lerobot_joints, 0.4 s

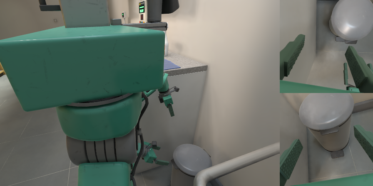R joints -73 -37 41 76 100 83 65, 290 65 478, 82 0 -57, 0 -100 0, 103. L joints -3 -27 43 109 129 135 120, 415 219 672, 32 0 -95, -20 -98 -6, 80. Torso joints 25. Base. Camera -2 -470 1209, 26 85 -46, 95 -31 -3
{"right_j1.pos": -72.9, "right_j2.pos": -37.2, "right_j3.pos": 41.1, "right_j4.pos": 76.0, "right_j5.pos": 99.8, "right_j6.pos": 83.2, "right_j7.pos": 64.9, "right_grip.pos": 99, "left_j1.pos": -2.8, "left_j2.pos": -26.6, "left_j3.pos": 42.6, "left_j4.pos": 108.8, "left_j5.pos": 128.7, "left_j6.pos": 135.2, "left_j7.pos": 119.8, "left_grip.pos": 77, "t1.pos": 25.3, "forward.pos": 0.0, "left.pos": 0.0, "turn_left.pos": 0.0}

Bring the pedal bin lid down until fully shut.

{"done": true}
